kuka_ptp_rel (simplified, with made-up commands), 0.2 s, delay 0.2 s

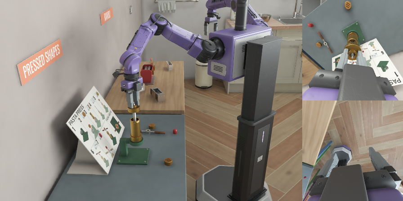R joints 132 9 -13 53 32 -93 12, 623 -386 377, 0 0 -100, 0 -100 0, 94. L joints 130 34 -96 96 82 -84 88, 71 708 297, 0 0 -100, -18 98 0, 28. Torso joints 802. Base. Camera -981 1351 873, 74 -53 -42, -59 -80 -4

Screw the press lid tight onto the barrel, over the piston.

L: PTP_REL {A1 0.02, A2 -0.04, A3 -0.01, A4 0.05, A5 -0.02, A6 0.02, A7 -0.01}
L: GRIP(17.7)
